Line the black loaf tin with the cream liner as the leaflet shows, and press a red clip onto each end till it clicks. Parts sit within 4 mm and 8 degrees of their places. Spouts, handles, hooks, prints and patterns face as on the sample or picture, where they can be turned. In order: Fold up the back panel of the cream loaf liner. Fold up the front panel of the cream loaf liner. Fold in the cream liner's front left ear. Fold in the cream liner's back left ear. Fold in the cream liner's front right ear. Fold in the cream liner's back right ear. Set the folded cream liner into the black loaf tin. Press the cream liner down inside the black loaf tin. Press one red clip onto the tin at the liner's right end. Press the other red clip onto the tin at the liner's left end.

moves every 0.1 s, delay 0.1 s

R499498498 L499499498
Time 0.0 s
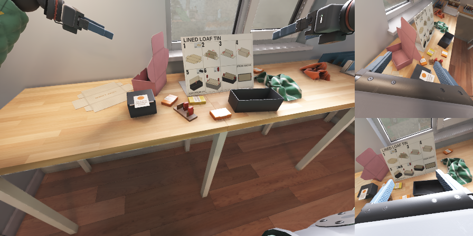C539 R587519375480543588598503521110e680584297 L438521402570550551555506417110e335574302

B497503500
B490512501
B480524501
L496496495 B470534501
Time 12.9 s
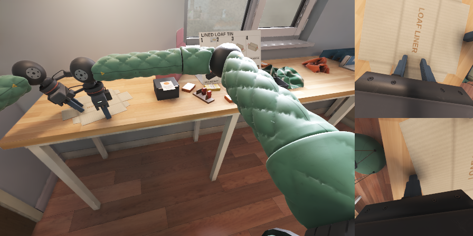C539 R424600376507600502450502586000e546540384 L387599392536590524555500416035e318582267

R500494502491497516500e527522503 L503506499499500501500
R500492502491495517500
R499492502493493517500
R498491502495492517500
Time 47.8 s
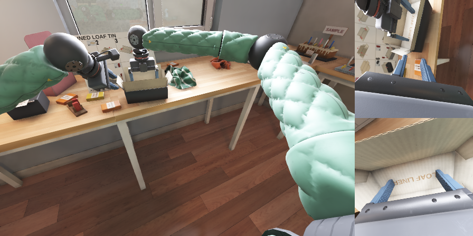C539 R460584422500600500597500525110e580533382 L437562384512570570519568429036e328571291

L465498490
L479498492
L492498496
hold
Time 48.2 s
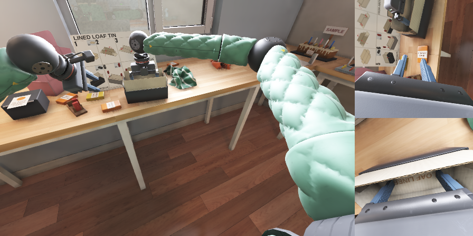C539 R461589422500600500597500525110e581535381 L423563380512571570519567429036e320569275

hold
R501499499 L501498499
hold
hold
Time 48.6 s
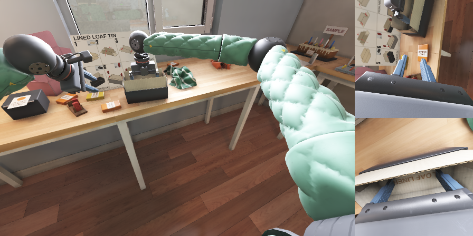C539 R461589422500600500597500525110e581535381 L421563380512571570519567429036e319569274

R501498499
L502498499
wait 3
R501507499 L490498502
R501516499 L479498504499499500500
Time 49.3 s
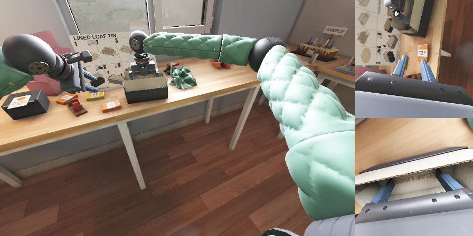C539 R461589422500600500597500525110e581535381 L421562380512571570519567429036e319569274

R501522499 L472499505495496496500
R501520499 L474500504491492493500
R502516500 L475500504488489491500
R502510500 L477500503488489490500
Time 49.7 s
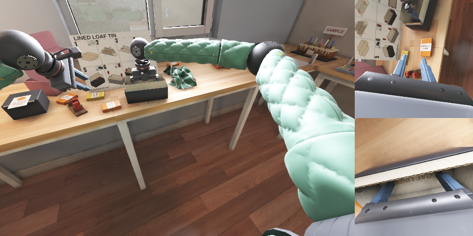C539 R461596422500600500597500525110e581539382 L411563382512574566526562426036e317569270

R501507499 L477499502488489490500
R501506498 L476500502487489490500
R501506498 L477501502487489490500
L477502503487488490500
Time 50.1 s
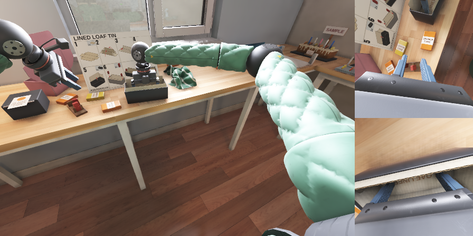C539 R461599422500600500597500525110e581540382 L401563383513583554546543422036e317568269

L478505503487488490500
L480508503487489490500
L483513502487489490500
L487517500487489491500
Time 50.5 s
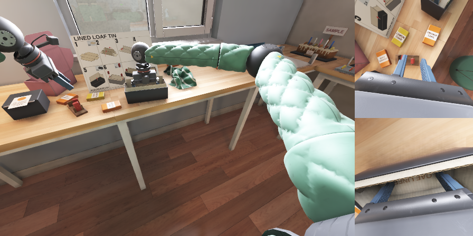C539 R461599423500600500597500525110e581540382 L391566385519590540563520425036e317568269

L492520499489491493500
L496519499493493495500e501507500
L499516499496496497500e501506500
L500512500e501507500
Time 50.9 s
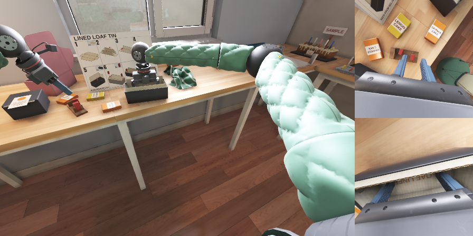C539 R461599422500600500597500525110e581540382 L387573385524593529573503431036e317571268

L501507500e502505503
hold
hold
hold
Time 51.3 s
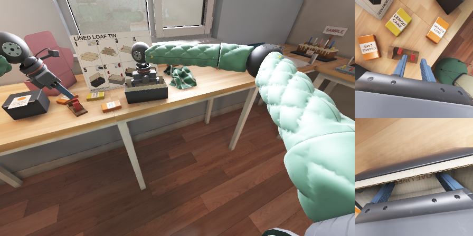C539 R461599422500600500597500525110e581540382 L387577385525593528574500433036e316572267

hold
L502511500500499500500
L502523501501498500500
L502525501
L501517500
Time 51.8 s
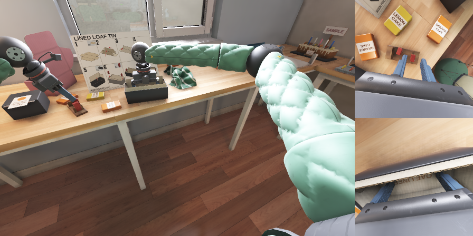C539 R461599423500600500597500525110e581540382 L387582385525593528575500434036e316574266

L501512499
L501508499
L502503500
hold
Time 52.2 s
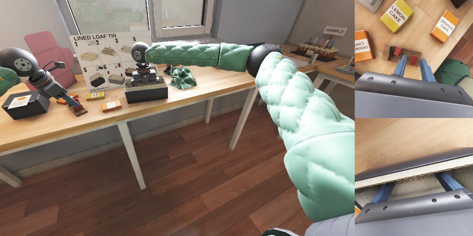C539 R461599422500600500597500525110e581540382 L387589385524593529576501434036e316576264

L502498499500500500465
L501498499
hold
hold
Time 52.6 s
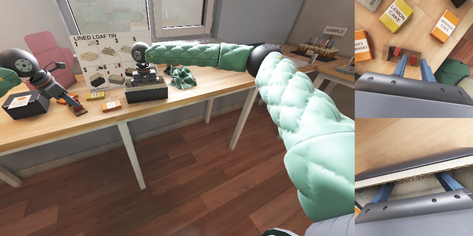C539 R461599422500600500597500525110e581540382 L387589385525593529575500434036e316576264

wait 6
L501499500
hold
hold
R501484499 L501490500
R501462499 L501480500
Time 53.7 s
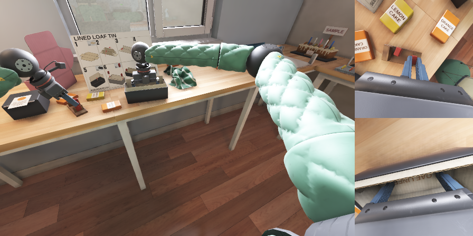C539 R461599423500600500597500525110e581540382 L387589386525593529575500434012e316576264

R501444499 L503464501500498500500
R502442498e492475498 L506454501500494500500
R507442498e495474497 L513454506500488501500
R514447499 L520464511500483501500
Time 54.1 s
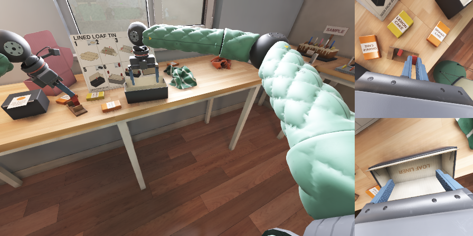C539 R461578422500600500597500525110e581531381 L389574386523593530579500439012e317572268

R528458500 L527476517500481500500
R540467500 L531484520500481500500
R550480499 L534491520500481500500
R553488498 L534494520500480500500
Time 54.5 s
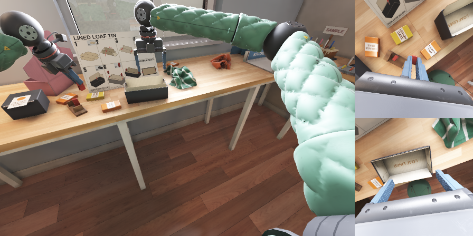C539 R473563422500600500597500525110e589523378 L399566393514593534592500461012e322567281

R556492498 L534496520500480500500
R554493498 L533496520501481500500
R555494498e540504485 L534497520501480500500
R555494498 L534496519500480500500
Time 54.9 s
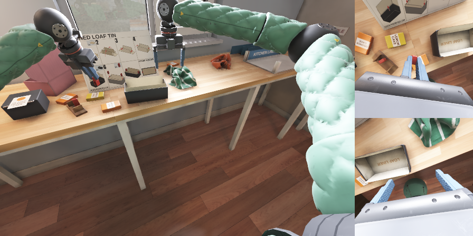C539 R495560421499600500597501525110e607524372 L412565402504593537599500489012e331565295

R556493499 L535495520500480501500
R555493498 L534496519500482501500e529482535
R555493498 L534501519500484500500e526477530
R553493498 L532504518501487500500e527485528
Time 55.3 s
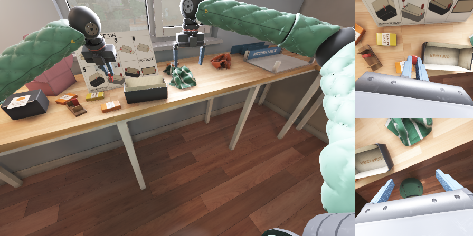C539 R517558421499600500597501525110e625525363 L426564410493593537599501516012e342561310

R545494498 L524514513501493500500e522503521
R537495498 L514521508
R524497498 L504520503500500499500
R514496499 L500512500
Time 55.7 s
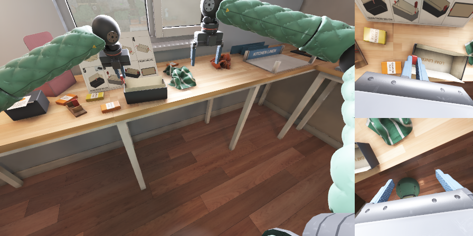C539 R535556420499600500597501525110e638528355 L435571415490593536597501525012e349559317

R507498499 L499505498
hold
L500499499
hold
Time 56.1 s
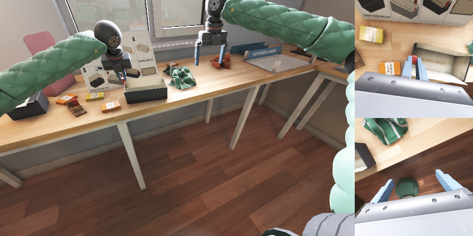C539 R538556421500600500597500525110e641528353 L435573415490593536597500525012e349561317

hold
hold
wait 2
R498498498 L498498498
L497498497
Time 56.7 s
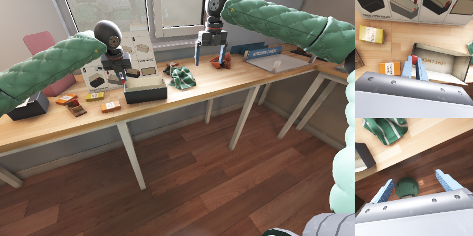C539 R538556421500600500597500525110e641528353 L435573415490593536597501525012e349561317

R498498498
hold
hold
L500501498
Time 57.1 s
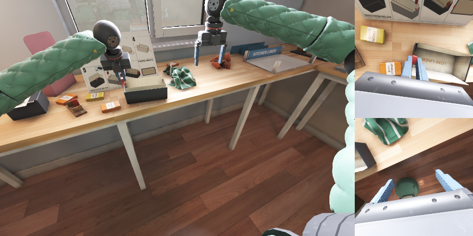C539 R537556420500600500597500525110e641528353 L434573415490593536597500525012e348561317

L499503498500499500500
L499506498
L499507498
L500509498
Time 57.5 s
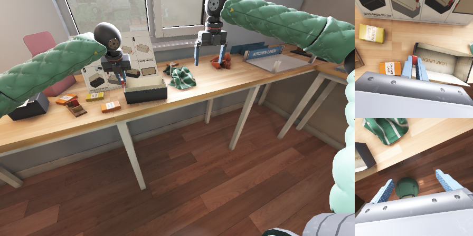C539 R537556420500600500597500525110e641528353 L434575415490593536597501525012e348562317

L500509499
L500506499
hold
L499498498
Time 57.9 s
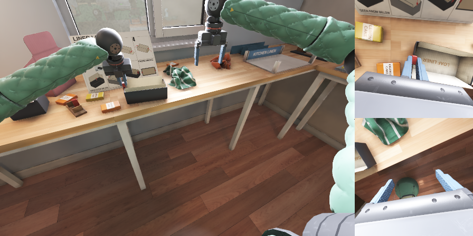C539 R537556420500600500597500525110e641528353 L434579415490593536597501525012e348564316

hold
L499499499
L500503499
L500507499
L500509499
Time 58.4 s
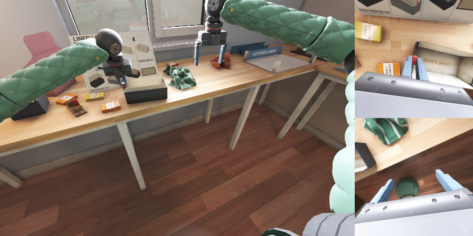C539 R537556420500600500597500525110e641528353 L434580415490593536597501525012e348564316

L499510499
L499514499
L499519499
L500523499
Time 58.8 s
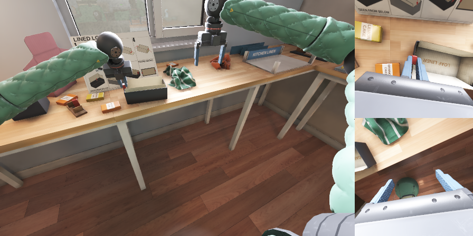C539 R537556421500600500597500525110e640529354 L434581415490592538597500525012e347565316

L500526499
L500526499
hold
hold
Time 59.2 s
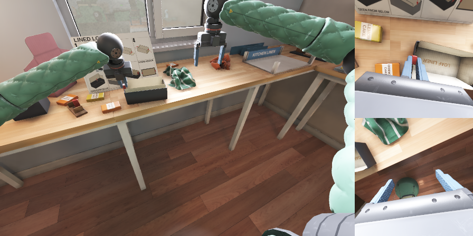C539 R537557421500600500597500525110e640529355 L434581416490592538597500526012e347566317

L500518500
L499510499
L499501499
L499494499
L499492499
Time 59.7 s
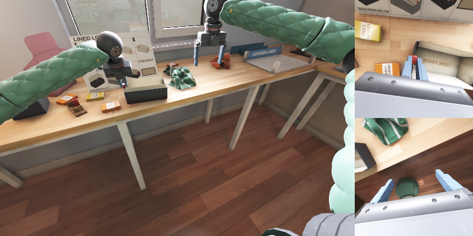C539 R537557422500600500597500525110e640529354 L434581415490592537597500526012e348565317

hold
hold
hold
hold
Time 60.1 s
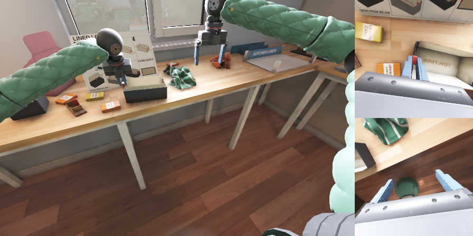C539 R537556420500600500597500525110e641528352 L434579415489593536597502525012e348564316

hold
L500501499
L500504498501500498519
hold
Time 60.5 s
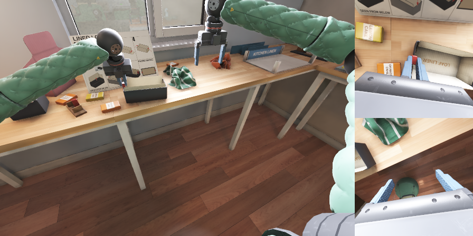C539 R537556420500600500597500525110e641528353 L434580415489593536597502525012e348564316

L499501498
hold
L499496499
L495478498
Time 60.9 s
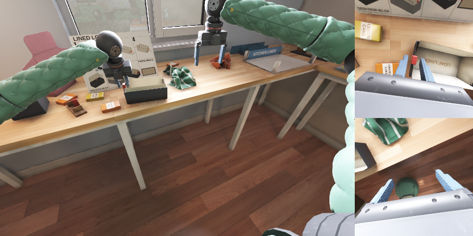C539 R537556420500600500597500525110e641528353 L434581414491593537597500525031e348565316

L489461496500501500500
L483460493500507500500
L478473490500514500500
L473486489500518500500
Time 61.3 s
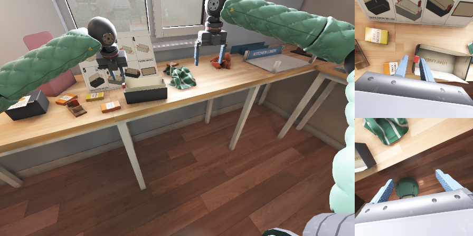C539 R537556420500600500597500525110e641528353 L431569413492593537598500522031e346560314

L471493489500519500505
L471497489500518500500
L471498489500518500500
L471499488500519500500
